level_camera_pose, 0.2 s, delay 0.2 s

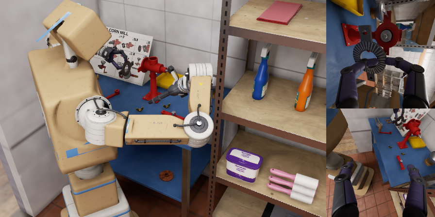R -9 768 1204, -48 63 61, 75 -7 66, 126, tips 0 -74 146, 0 74 147. L -222 898 1722, 86 30 -42, 27 -95 -12, 13, tips 0 17 130, 0 -13 130. Base. Camera 1104, -1 57 82, 100 2 0
R498692551452563561575493566126t500500500i500500500 L445725681586530458527405488013t500500500i500500500 B500500500

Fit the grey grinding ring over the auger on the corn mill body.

L445725681586530459527405488000t500486493i500525478 B503548450
